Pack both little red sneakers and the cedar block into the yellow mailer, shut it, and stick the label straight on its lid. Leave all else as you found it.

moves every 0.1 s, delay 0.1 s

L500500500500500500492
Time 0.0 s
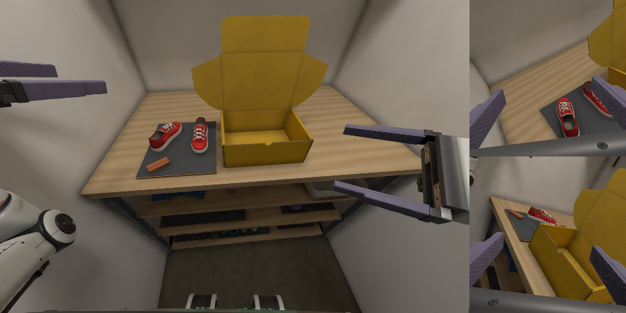C546 R553555306414517548543472586128e597603229 L417530338530533590593510465128e403583275

R493500500503500504500 L509504503504500500500e503512490
R482500499507500510500 L522510508510501499483e509529474
R476499499510500514500 L530513510513502499500e521539467
R475499498511501515500 L532513510514502499475e534539468
R475500498511501515500 L533513510515502499500e543537468
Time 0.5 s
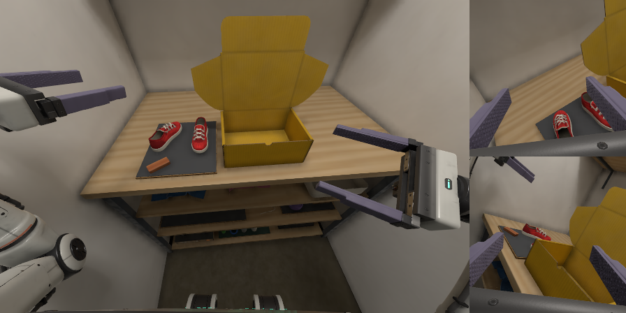C546 R545555306413498549548470583128e584609226 L427534341532519593593515465103e407593266

R475500498511500514500 L532514510515501499491e546533466
R482499499508500510500 L532514510515501499500e546527463
L532513509515502499492e544521461
R499500500500500501500 L532513509515502499500e539514461
L532513509514502499500
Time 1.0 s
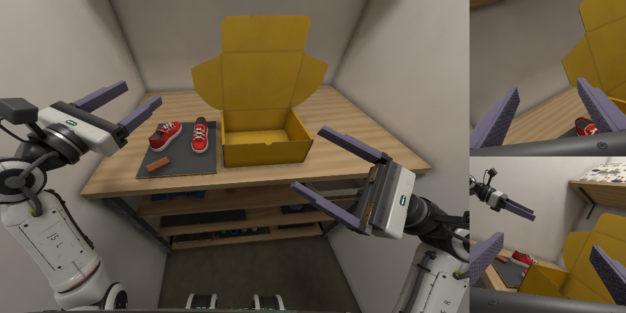C546 R536555305416476548554468578128e561612218 L444542347535493594592523468086e431609247

R500500500 L523510506510501499500
L509504502505500499500
hold
L500500500
hold
B500500498
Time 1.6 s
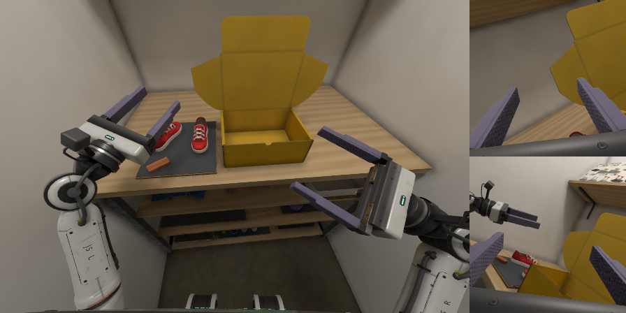C546 R536555305416476548554468578128e561612218 L452545349535481592592525470086e441612236

B500500492
B500500484
B500500475
L501500501 B500500468
R501500500 B500500460
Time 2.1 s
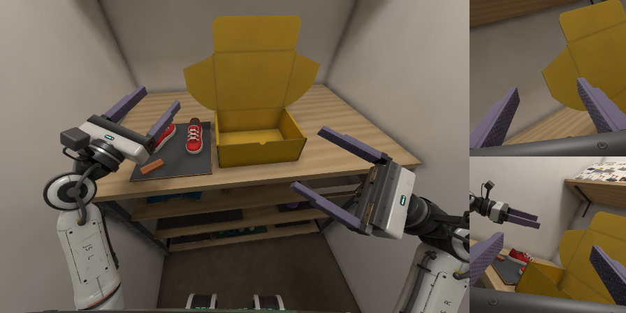C546 R536555305416476548554468578128e561612218 L452545349535481592592525470086e440612236

B500500453
B500500447
B500500441
L501500500 B500500435
B500500431
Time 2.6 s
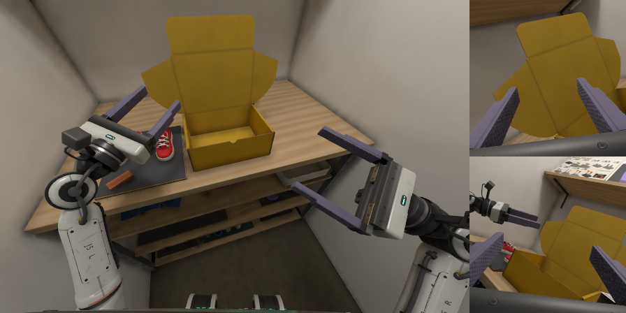C546 R536555305416476548554468578128e561612218 L452545349535481592592525470086e441612236

R501500499 B500500427
B500500423
B500500420
B500500419
B500500419
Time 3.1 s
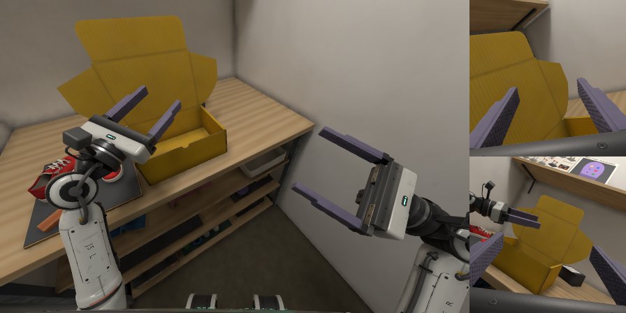C546 R537555305416476548554468578128e561612218 L453545349535481592592525470086e441612236

B500500418
B500500419
B500500420
B500500423
B500500426
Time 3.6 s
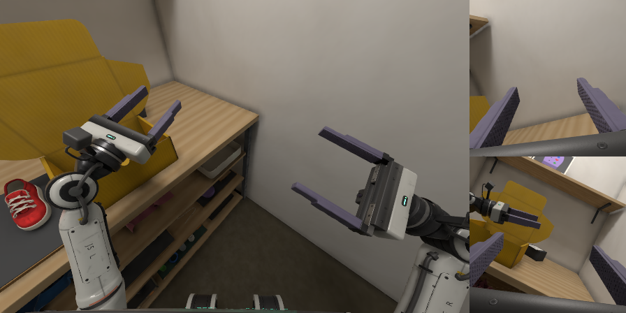C546 R537555305416476548554468578128e561612218 L452545349535481592592525470086e441612236

B500500429
B500500434
B500500439
R499500500 B500500445
B500500452
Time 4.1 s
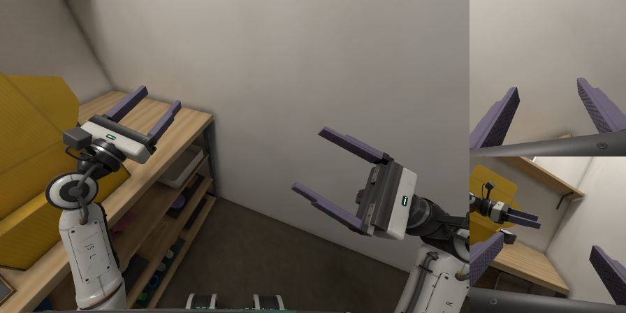C546 R537555305416476548554468578128e561612217 L452545349535481592592525470086e441612238

L499500499 B500500459
R499500501 B500500466
B500500473
B500500481
L499500500 B500500490
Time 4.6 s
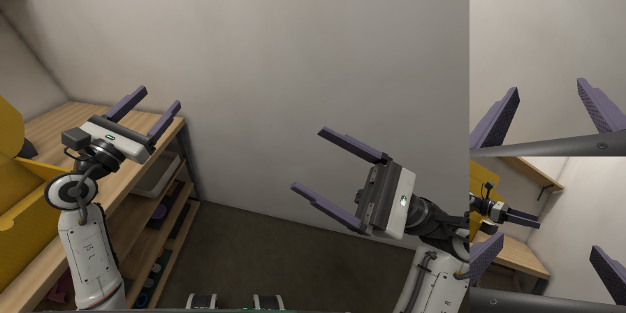C546 R536555305416476548554468578128e561612218 L452545349535481592592525470086e441612236

B502500497
B511500500
B525500500
B540500499
B551500499
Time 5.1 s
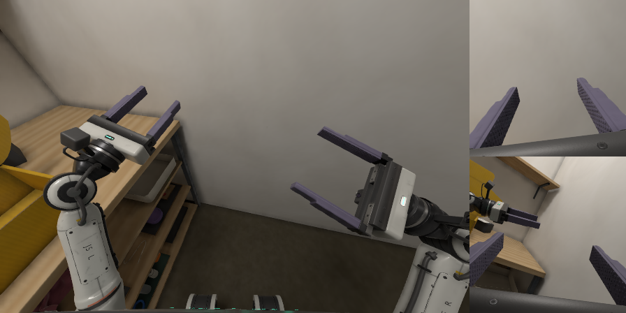C546 R536555305416476548554468578128e561612219 L452545349535481592592525470086e441612237

B557500499
B558500499
B556500499
B550500500
B540500500
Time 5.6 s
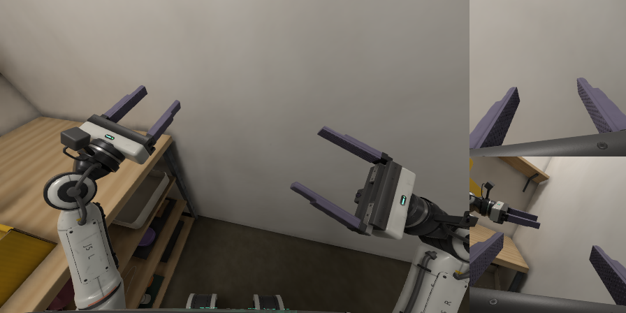C546 R536555305416476548554468578128e561612218 L452545349535481592592525470086e440612236

B527500500
B512500500
B501500503
B498500509
B499500517
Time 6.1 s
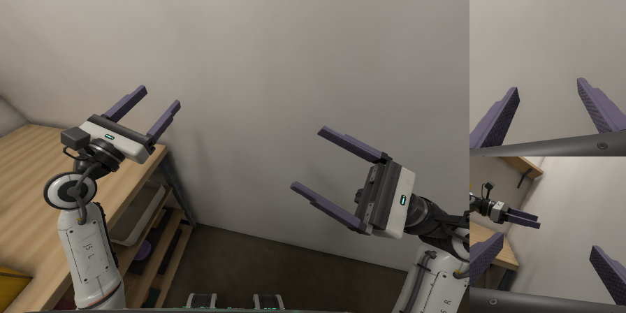C546 R536555305416476548554468578128e561612218 L452545349535481592592525470086e440612236

B500500524
R499500500 L499500500 B500500532
B501500539
L499500500 B501500546
B500500552
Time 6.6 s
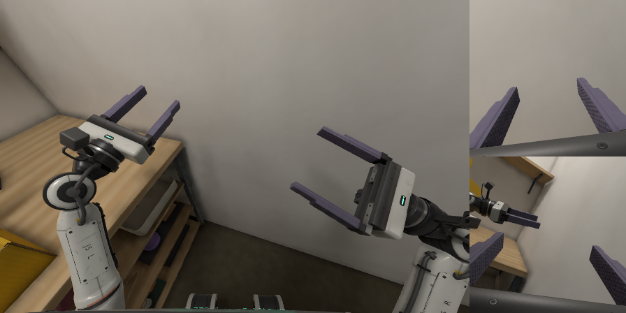C546 R536555305416476548554468578128e561612218 L452545349535481592592525470086e440612236

R499500500 B500500557
L499500499 B500500562
R500500501 B500500568
B500500572
B500500575
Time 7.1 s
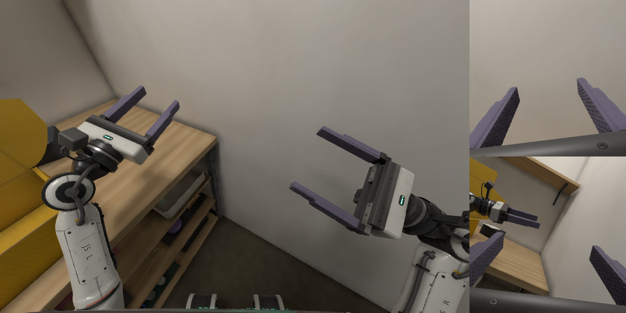C546 R536555305416476548554468578128e561612218 L451545349535481592592525470086e440612236

B500500578
B500500581
B500500582
B500500582
B500500582
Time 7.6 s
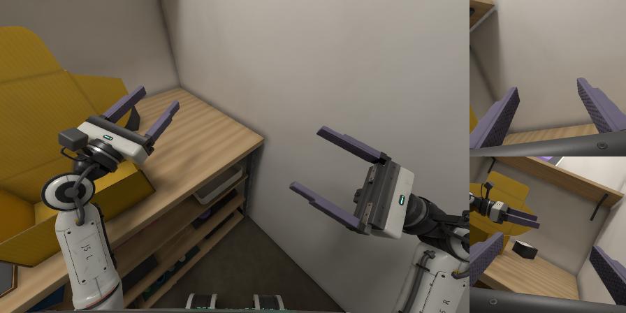C546 R536555305416476548554468578128e561612218 L451545349535481592592525470086e440612236

B500500582
B500500581
B500500579
B500500576
B500500572
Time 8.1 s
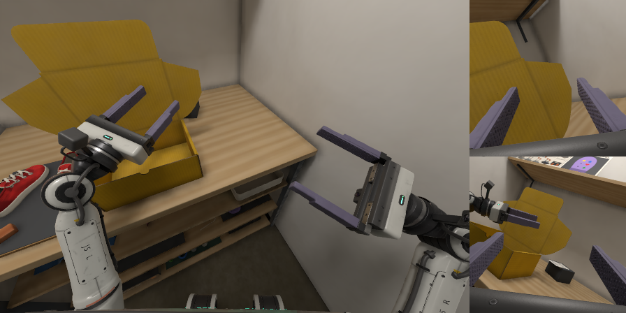C546 R536555305416476548554468578128e561612218 L451545349535481592592525470086e440612236

B500500567
B500500563
B500500558
B500500552
B500500546
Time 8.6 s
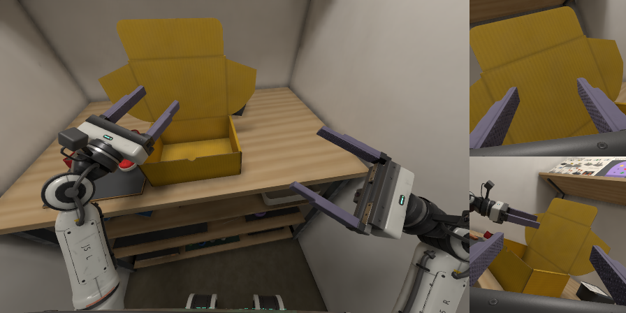C546 R536555305416476548554468578128e561612218 L451545349535481592592525470086e440612236

L501500500 B500500540
B500500532
B500500525
R501500499 L501500501 B500500518
L501500501 B500500510
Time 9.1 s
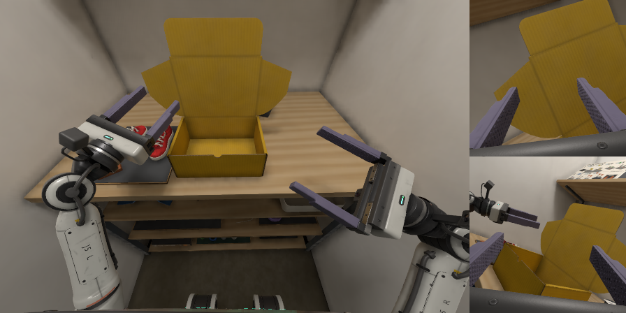C546 R536555305416476548554468578128e561612218 L452545349535481592592525470086e440612236

R501500500
hold
hold
hold
R508500518496497495500 L487517503492502501500
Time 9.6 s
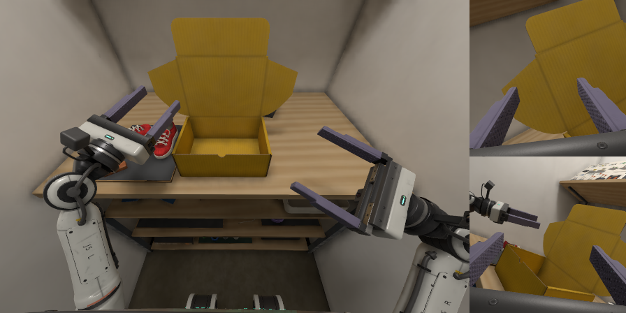C546 R536555305416476548554468578128e561612218 L452545349535481592592525470086e440612236

R516499536491494490500 L475535507484504502500
R519498544489493488500 L470541509480505502500
R518498543489494488483 L470540507480505502500
R514497543489496488500e543471554 L470539505480505502500
R509497544488497487460e533467552 L470537505480504502500
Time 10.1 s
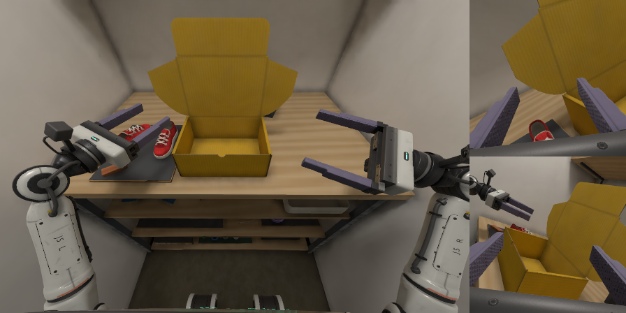C546 R543554322409497541541473587128e585606242 L440561352542506591589518458086e425610239

R503498545488498487461 L470530503481501502500
R499497546488500487460 L471523500481498502500
R498497546488502487475 L472514497480496502500
R499498546488504487487e505459542 L473507496480494503500e473481522
R504499547488506488500e500458540 L480503496480492503500
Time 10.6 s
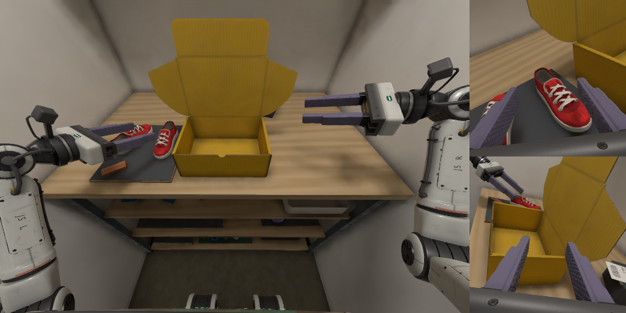C546 R545552347411527535532485593053e599586269 L424576353542540582588503453086e407603246

R508499546487507488500e497455537 L489501498480490502500
R512500546487508487500 L499500501480489502500e483474530
R513500543488507488500 L509500504480489501500e481468531
R508500526492505493500 L518501507480488500500e483464533
R502501508 L523501508480488500500e491462537
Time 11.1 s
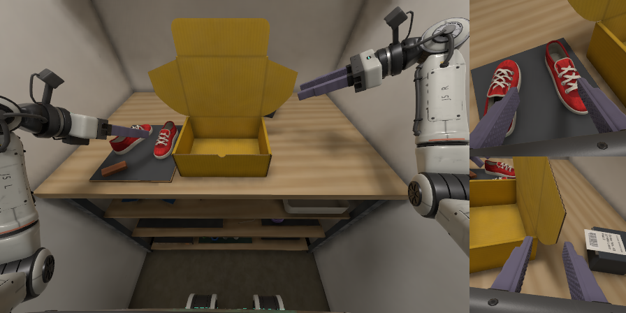C546 R550551369422552535540497592045e597560288 L420577352528567569595493468086e396589261

R500502501500501499500 L525500508480488500500e501461540
L523499507482488500500e507464537
L515499504489493500500e506478522
R499500500
hold
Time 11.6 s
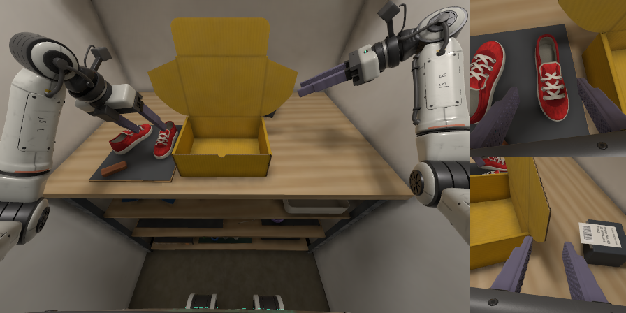C546 R551552373426558535543500590045e596558290 L431577356514588545599487495086e396570279

hold
L503516507500500500500e495501495
L506531514e490500492
L506534515e492500493
L505528514e498504496
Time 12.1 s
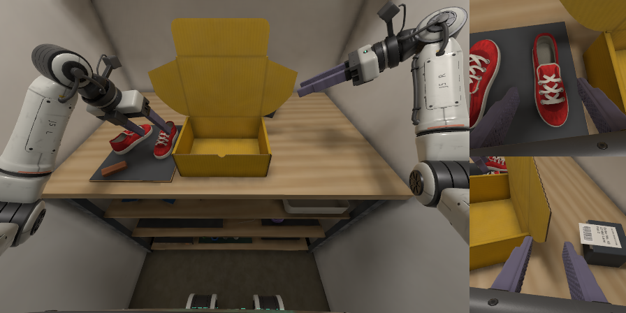C546 R551551373426557535543500590045e596558290 L433583359514589544599487495086e394570278

L504523512
L504519509500500500460
L502511505500500500460
L501504502501500500460
hold
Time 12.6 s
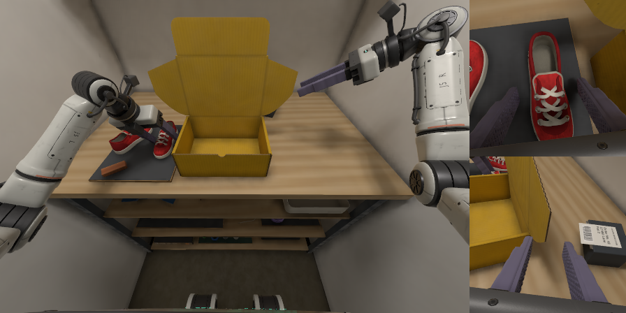C546 R551551373426557535543500590045e596557290 L435594365514589544599487495086e395572277

hold
hold
hold
hold
L500500500500500500460
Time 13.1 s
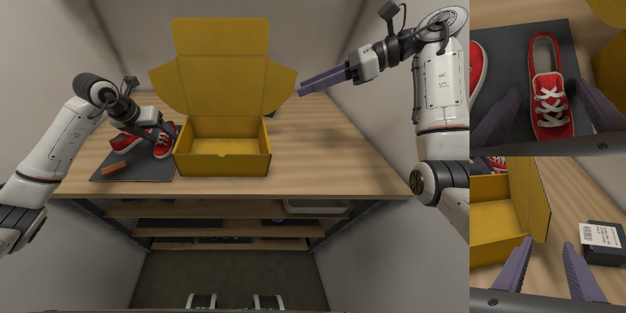C546 R551551373426557535543500590045e596557290 L435595365514588545599487495071e394572277

L500500500500500500460
L500501501500500500490
L500501501500500500490
L500501501500500499490
L500501501500500499490
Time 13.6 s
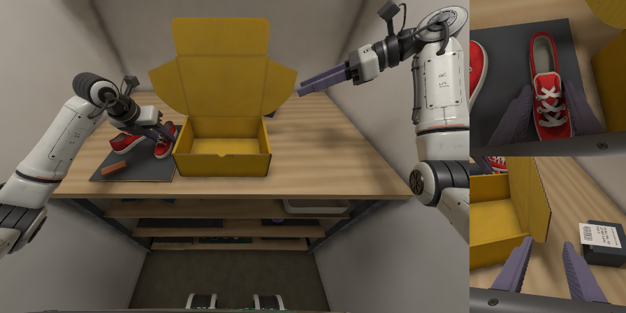C546 R551551373426557535543500590045e596557290 L435595365514588545599487495044e394572277

L500497500500500500490
L501480499
L502462496
L503456487e496479509
L505461479e486474502
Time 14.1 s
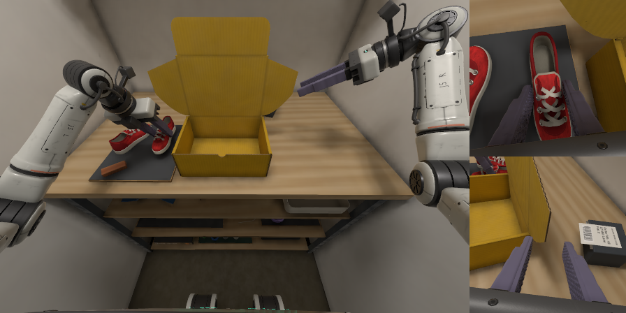C546 R551551373426557535543500590045e596557290 L435587364514588545599487495044e395569279

L507469470500501500500e477471494
L510475465e476471491
L517481467e484474495
L525486474499500500500e495477503
L535491486e507480513
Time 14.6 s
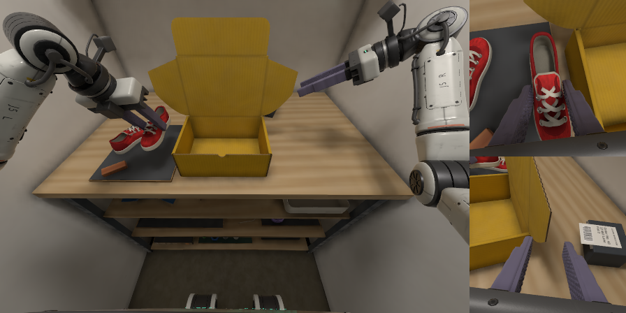C546 R551551373426557535543500590045e596557290 L440570349514588545599487494044e385554278

L542495496499501500500e516484520
L547498502e523485524
L549499506e530487526
L550499507e533490525
L551499507501501500500e538494524
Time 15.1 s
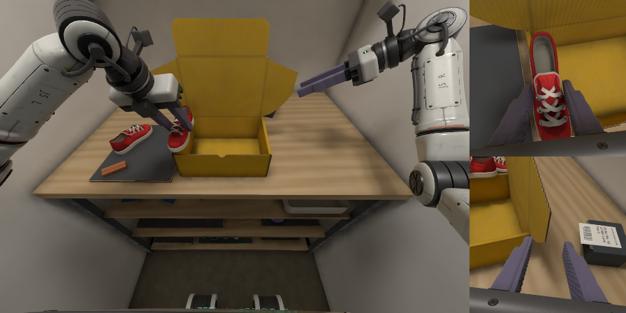C546 R551552373426558535543500590045e596558290 L463568346513589544599488494044e395546289

L550499507
L550499507
L550499507
L550499507
L550499506
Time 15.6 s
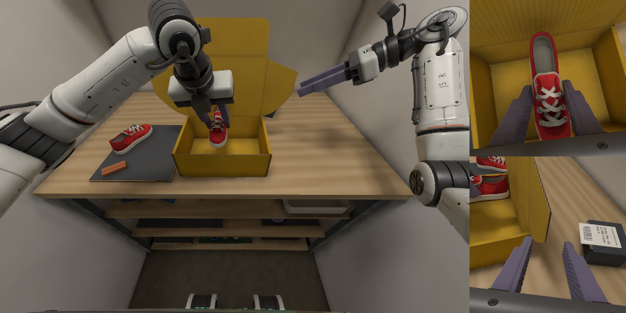C546 R551551373426558535543500590045e596558290 L491568350513589544599488493044e418542300

L547499506500501500500
L529499504
L509499501501500500500
hold
L499500500
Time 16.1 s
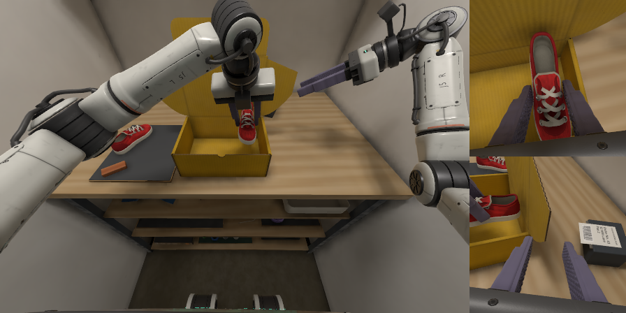C546 R551551373426557535543500590045e596557290 L509568353513589544599489493044e435538303

L500503500
L500518500
L499534500500501500500
L499542500
L500541500
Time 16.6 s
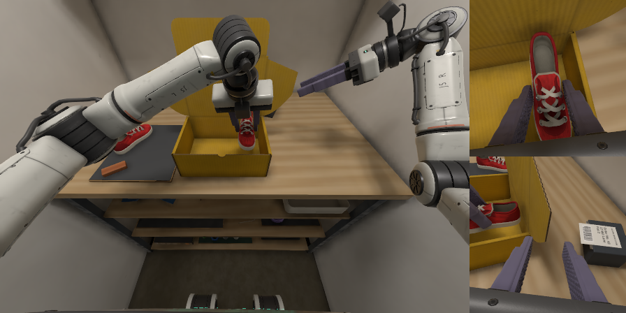C546 R551551373426557535543500590045e596558290 L509575353513589544599489492044e433543303

L500536499
L500531499
L500525500
L500518500500500500518
L500510500
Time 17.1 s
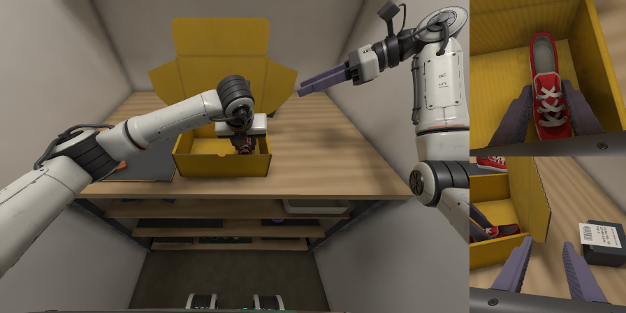C546 R551551373426557535543500590045e596558290 L509594353513589544599489492044e430553301

hold
hold
hold
hold
L497479489
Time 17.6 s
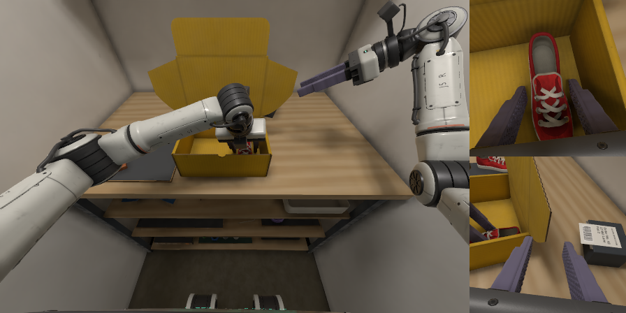C546 R551551373426557535543500590045e596558290 L509597353513589544599489492062e430554301

L493459480
L489453479
L484459483499500501500
L478466490499502502500
L472474498500502504500e478477498
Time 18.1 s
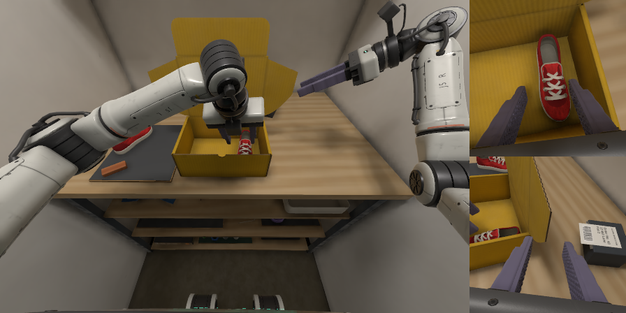C546 R551551373426557535543500590045e596558290 L503577344513589544599489491062e427546302

L464482506500503505500e472479495
L458488512500504505500
L453495518499504506500
L450498521499504507500
L448499521500505507500
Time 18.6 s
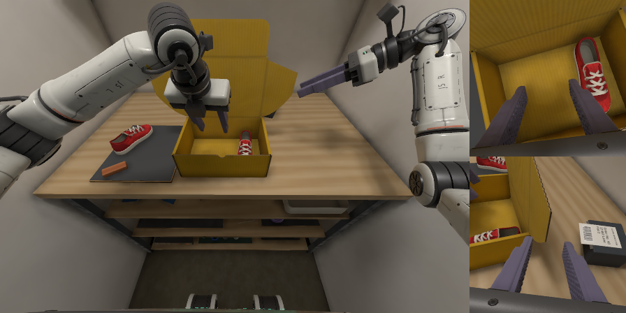C546 R551552373426557535543500590045e596558290 L481570350508590543599499485062e412539299

L448499519501505506503
L448500517501504506500
L447501515500504507507
L447502511500505507500
L446503508500505507509
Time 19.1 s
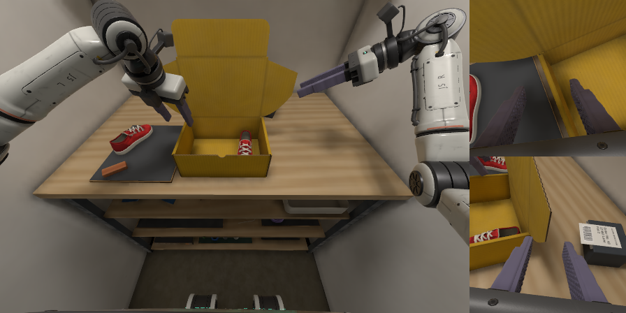C546 R551552373426557535543500590045e596558290 L455570358502590543597509477065e397538291

L445503505500504507500
L445504503501504507506
L445504501501505507500
L444505499500505507506
L444504499500505507500
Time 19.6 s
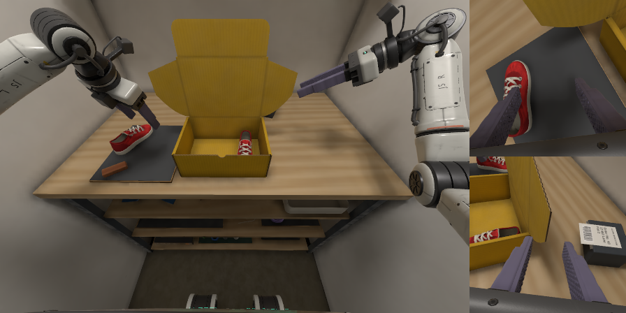C546 R551552373426557535543500590045e596558290 L422572361494589544591523467086e383538279

L449504499500504506500
L469503499500502504500
L490501499
hold
hold
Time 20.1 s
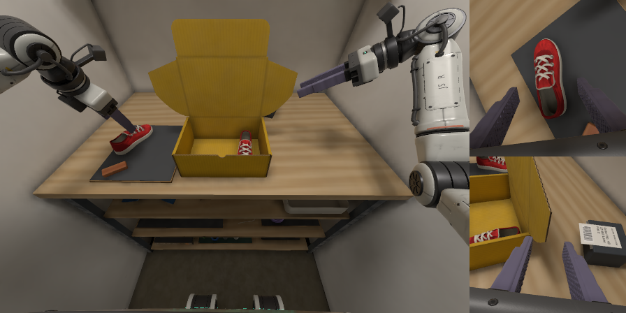C546 R551552373426557535543500590045e596558290 L405574360489589544588529462086e375538270

L500500501
hold
L499508504
L498523512500501500500
L497533516
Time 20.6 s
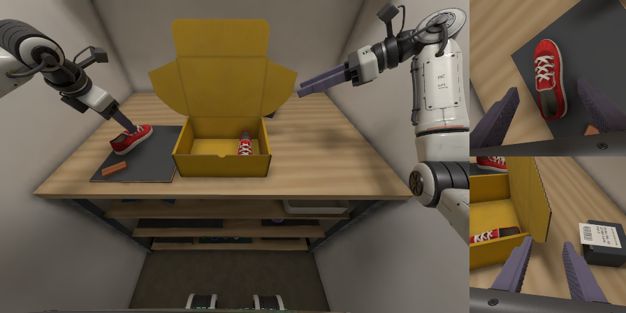C546 R551552373426557535543500590045e596558290 L404576362489589545588530462086e376539270

L497532516500501500500
L496526513
L497521511
L498515507500500501460
L499507504501500501460
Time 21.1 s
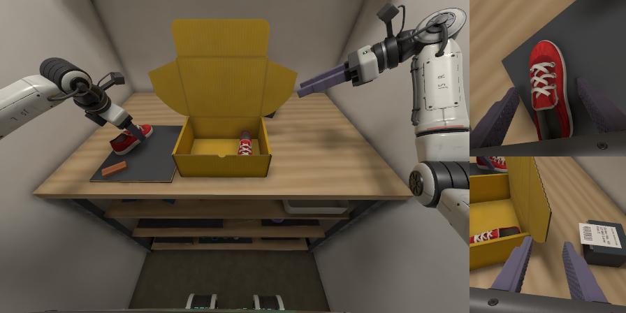C546 R551552373426557535543500590045e596558290 L403591369490589544587530461086e378544272

L500502501501500500460
L500501500
hold
L500500500500500500460
L501500500500500500460
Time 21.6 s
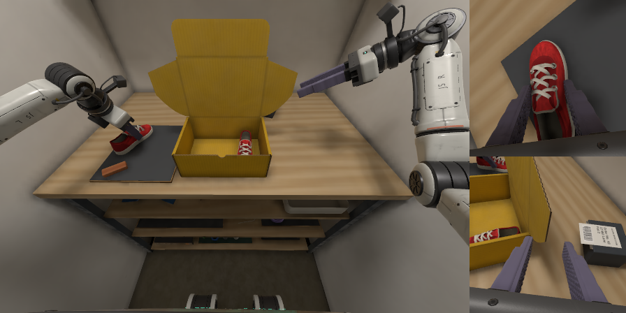C546 R551552373426557535543500590045e596558290 L403592370489589545587530462048e378545273

L501500500500500500490
L501500500499500500490
L500500500499500499490
L500500500500500499490
L500500500500500500490
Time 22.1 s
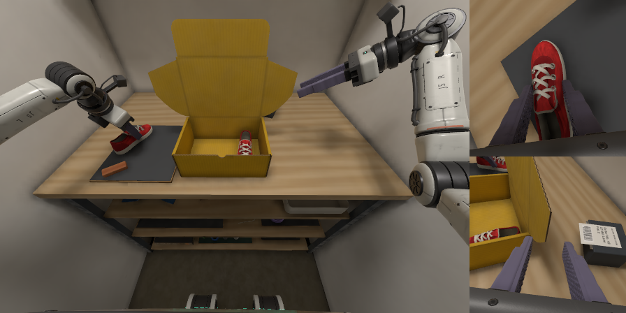C546 R551552373426557535543500590045e596558290 L403592370489589545587530462042e379545273

L501500500500500500490
hold
hold
L505482497
L512465493500499499500
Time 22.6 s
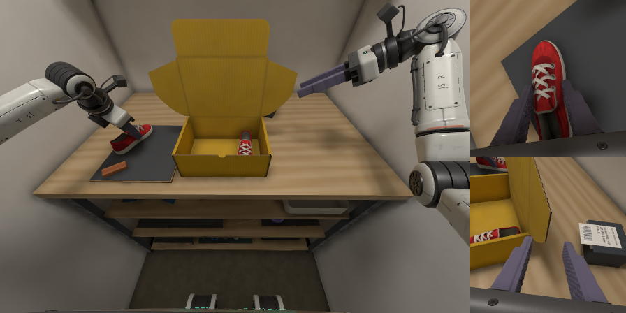C546 R551552373426557535543500590045e596558290 L403592370489589544587530462041e378545273

L522463487500497499500
L532472482499495500500
L538478478499494500500
L541480477500494499500e510491512
L543482478500494498500e513490515
